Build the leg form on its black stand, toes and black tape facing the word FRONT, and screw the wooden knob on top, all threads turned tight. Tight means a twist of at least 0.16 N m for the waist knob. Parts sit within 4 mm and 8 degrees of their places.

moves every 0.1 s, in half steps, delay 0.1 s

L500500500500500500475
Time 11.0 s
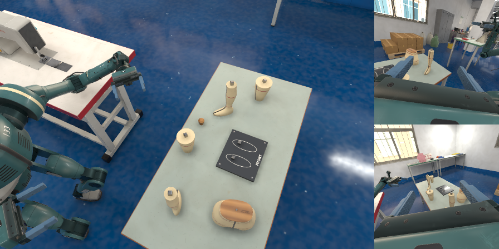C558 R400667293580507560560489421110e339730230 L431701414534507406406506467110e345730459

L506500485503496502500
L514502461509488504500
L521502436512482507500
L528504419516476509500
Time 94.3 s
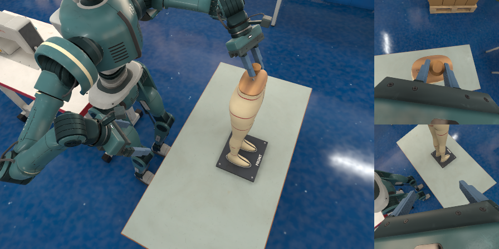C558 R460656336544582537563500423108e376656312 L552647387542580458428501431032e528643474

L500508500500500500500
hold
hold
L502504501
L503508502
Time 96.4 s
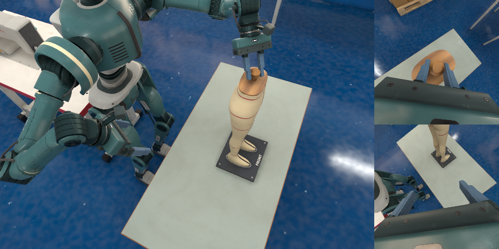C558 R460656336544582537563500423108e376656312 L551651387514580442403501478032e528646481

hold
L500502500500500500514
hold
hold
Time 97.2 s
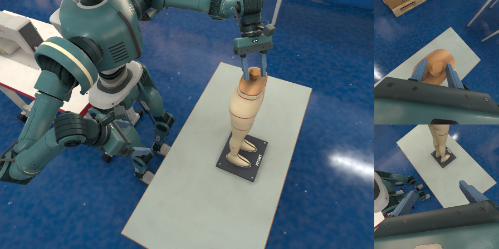C558 R460656336544582537563500423108e376656312 L551652387513581443402500479046e528645480

L498502503534500508500
L499502504536500509500
L499504504537500508500
L499502504537500508500
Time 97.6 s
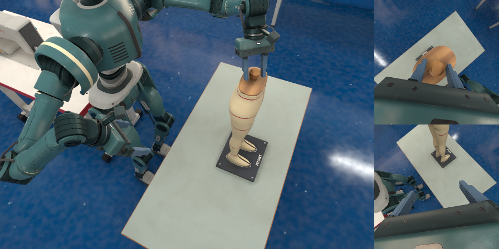C558 R460656336544582537563500423108e376656312 L551652388508593464402500479046e528636469

L498500506537500508500e493444450
Re500502500 L498500506537500508500e488440453
L498500506532500507500e485444456
L499500504528494506500e483450460
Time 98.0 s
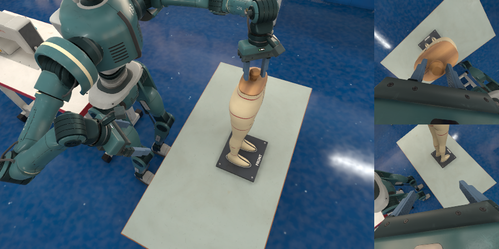C558 R460656336544582537563500423108e376656312 L551652389502600491402500479046e526625459

L500498503516458505500e488450479
L500498500506420502500e493458500
L502498501500400500500
L500500500500398500500
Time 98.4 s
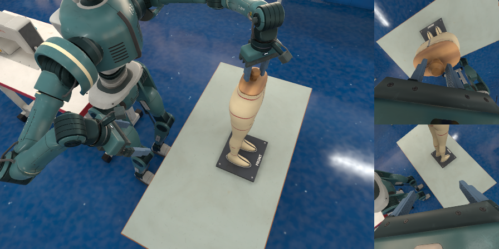C558 R460656336544582537563500423108e376656312 L551652389500600501418500443046e524616457

L500500500500398500500
L498502499501396498500
L500500500501398498500
L500500500500396500500
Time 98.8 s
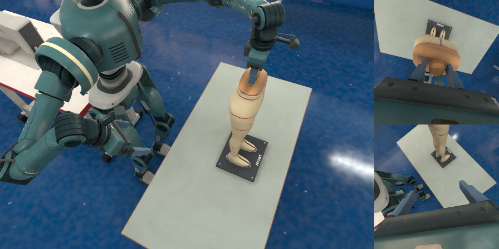C558 R460656336544582537563500423108e376656312 L551652389500600501479501402046e524616457

L500500500500396500500
L500500500500398500500
L500500500500396500500
L500500500500396500500
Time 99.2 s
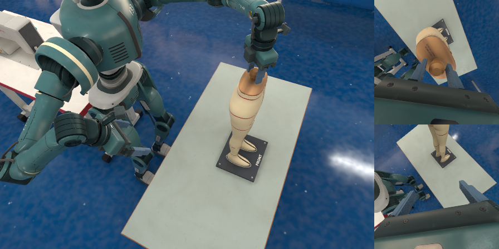C558 R460656336544582537563500423108e376656312 L551652389500600501552501415046e524616457

L500500500501398498500
L500500500501404498500
L500500500500438500500
hold
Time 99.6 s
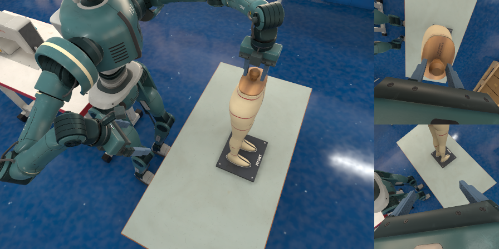C558 R460656336544582537563500423108e376656312 L551652389500600501595500469046e524616457

hold
hold
L500500500500500500460
L500500500500500500460
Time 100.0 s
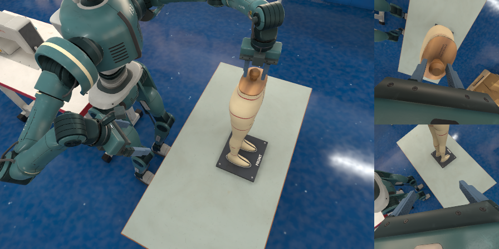C558 R460656336544582537563500423108e376656312 L551652390500600501596500473043e524616457

L500500500500500500460
L500500500500500500466
hold
hold
L500500500500526500500
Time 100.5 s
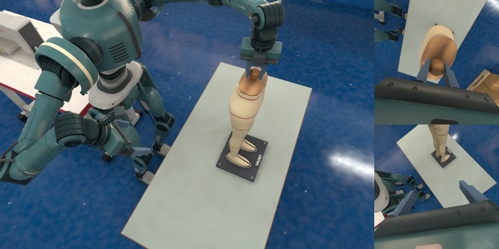C558 R460656336544582537563500423108e376656312 L551652390500600501596500473032e524616457

L500500500500570500500
L498500499500600500500
L498500499500612500500
L500500500500614500500
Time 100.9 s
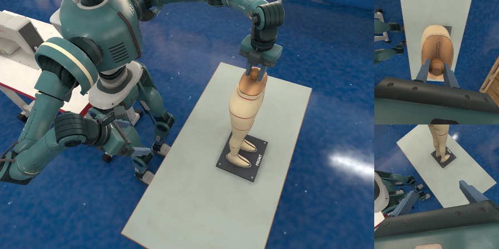C558 R460656336544582537563500423108e376656312 L551652389500600501569501428032e524616457

L500500500500616500500
L500500500499616502500
L500500500499616502500
L500500500500614500500
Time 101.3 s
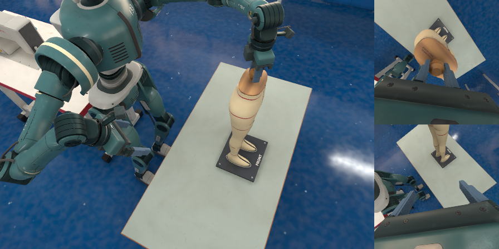C558 R460656336544582537563500423108e376656312 L551652389500600501492501400032e524616457

L498500499500612500500
L500500500499614502500
L500500500499614502500
L500500500500616500500
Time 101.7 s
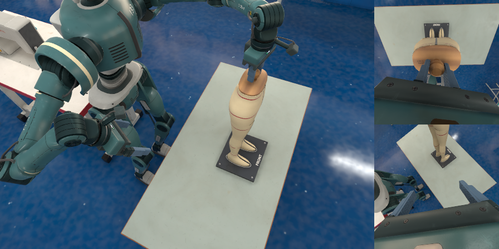C558 R460656336544582537563500423108e376656312 L551652389500600501421501438032e524616457

L499500502500614500500
L499500502499614502500
L500500500500616503500
L500500500500616503500
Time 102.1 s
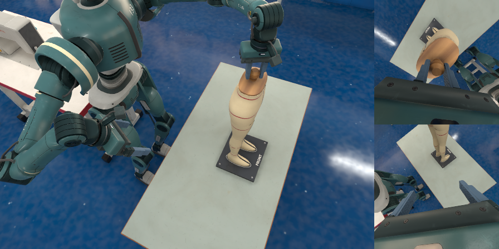C558 R460656336544582537563500423108e376656312 L551652389500600501402500518032e524616457

L500500500499614502500
L499500502500612500500
L499500502502612501500
L500500500502616501500
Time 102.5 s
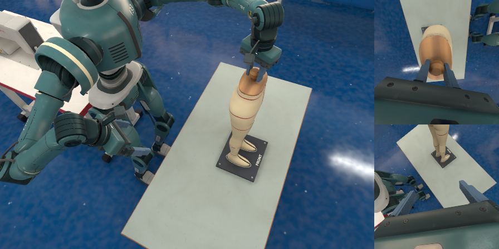C558 R460656336544582537563500423108e376656312 L551652389500600501447500585032e524616457

L500500500502616501500
L500500500500614500500
L500500500500614500500
L500500500502590501514
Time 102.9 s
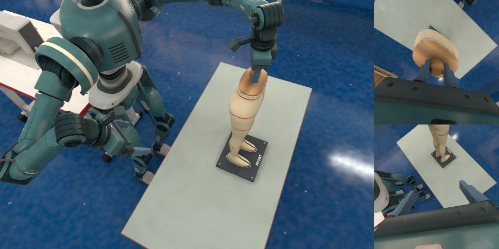C558 R460656336544582537563500423108e376656312 L551652389500600500528500596032e524616457

L500500500502544501500
L500500500500512500500
hold
L500500500500474500500
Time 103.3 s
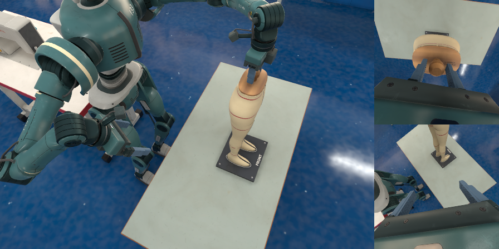C558 R460656336544582537563500423108e376656312 L551652389500600501555499583046e524616457

L500502500500430500500
L500500500500398500500
L500500500500388500500
L500500500500386500500
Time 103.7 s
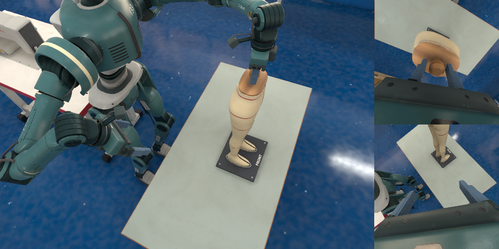C558 R460656336544582537563500423108e376656312 L551652389500600501505499600046e524616457

L500500500500384500500
L500500500501384498500
L500500500501386498500
L500500500500388500500
